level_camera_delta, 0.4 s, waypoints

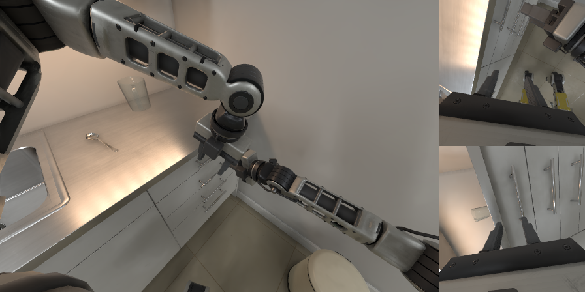R 36 400 385, -63 35 70, 25 94 -24, 40. L -20 281 257, -26 95 16, 81 31 -50, 55. Base. Camera 1278, 0 66 76, 100 0 0

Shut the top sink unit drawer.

done
